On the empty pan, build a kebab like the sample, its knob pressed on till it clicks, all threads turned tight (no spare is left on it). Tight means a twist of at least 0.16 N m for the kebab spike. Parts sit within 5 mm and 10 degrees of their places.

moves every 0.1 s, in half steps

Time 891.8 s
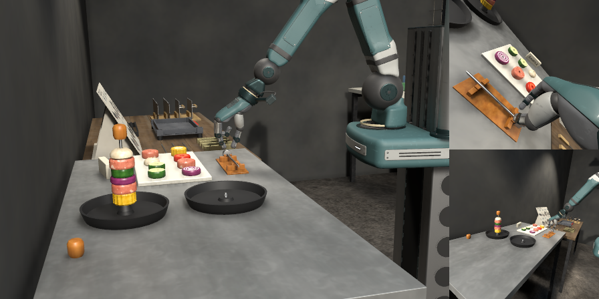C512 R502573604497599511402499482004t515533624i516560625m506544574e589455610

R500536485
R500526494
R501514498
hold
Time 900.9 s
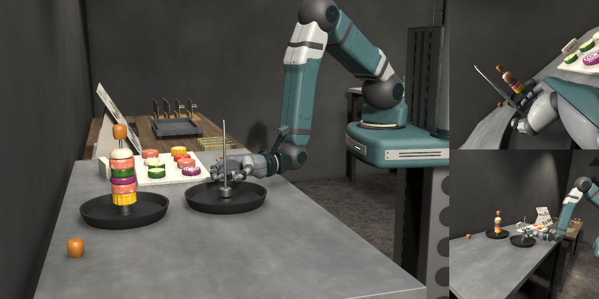C512 R499572516471511405404500529020t515523624i515571625m507544573e559484571

R500498500516498500500
R500498500526498497500
R500496500532496498500
R499496498536494496500
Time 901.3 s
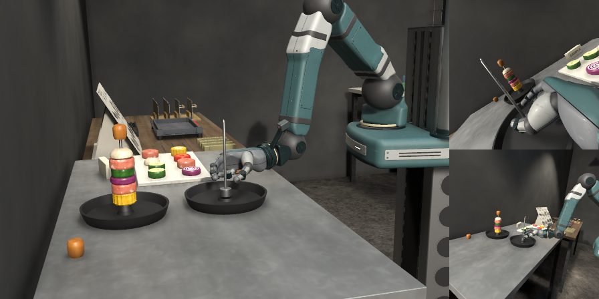C512 R499572516473528408404496527020t515522625i515571625m507544574e563478574

R498496499536494496500
R498496499534492497500
R497498497534490495500
R497498497534490495500
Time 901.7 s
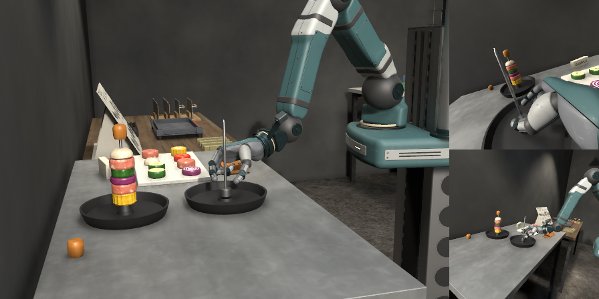C512 R499573516480553417402492519020t515522625i515571625m507544574e569471578

R498496499534488495500
R497496497534488495500
R497498497534486495500
R497498497532484496500
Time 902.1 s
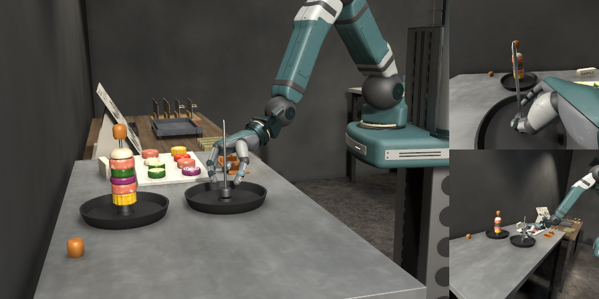C512 R499573516489573432401493508020t515522625i515571625m507544574e573467581

R497500497531484494500
R497500495531484492500
R497500495528484495500
R497502497524484496500
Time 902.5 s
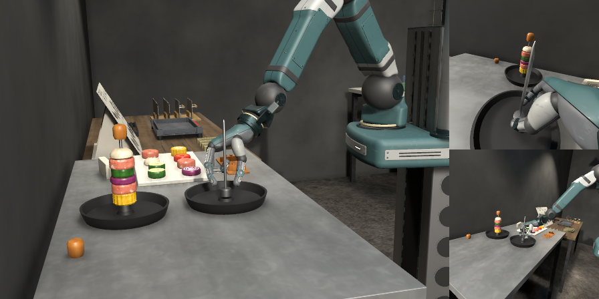C512 R499574516500587450400497494020t515522625i515571625m507544574e575466582

R498506499517488495500
R498512499510494497500
R500516500504498499500
R500520500
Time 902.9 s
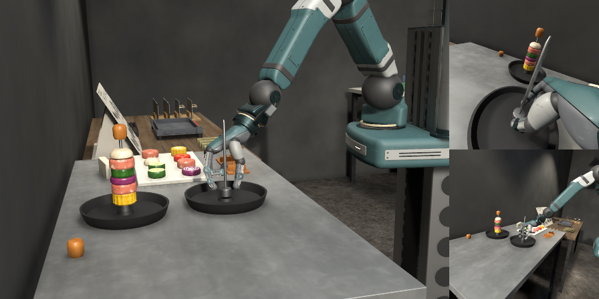C512 R498577516505591458401500488020t515522625i515571625m507544574e574467581

R500518500
hold
hold
Rt500503500i500501501
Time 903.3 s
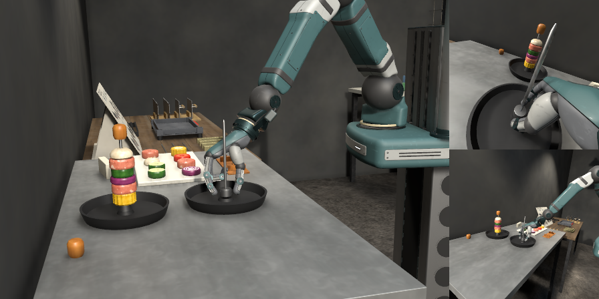C512 R498579516505591458401500488020t515522625i515571625m507544574e572468580

Rt500506500i500497501
Ri500496500
Rt500506500i500494500
Rt500501500i500494500
